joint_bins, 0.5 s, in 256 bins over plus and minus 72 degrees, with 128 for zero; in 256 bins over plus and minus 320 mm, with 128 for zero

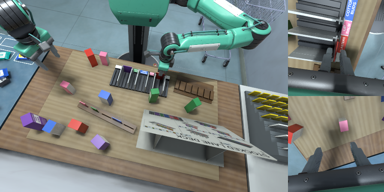R joints 111 62 -94 106 -76 101 -22, 533 -350 241, 0 0 -100, 92 -38 0, 64. L joints 94 43 -94 125 91 -87 162, 454 144 96, 0 1 -100, -99 17 0, 18. Torso joints 593. Base. Camera 876 19 728, -39 5 -92, -3 100 7

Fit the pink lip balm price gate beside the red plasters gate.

110 105 124 109 117 110 130 41 140 138 138 116 144 113 117 41 128 128 128 128
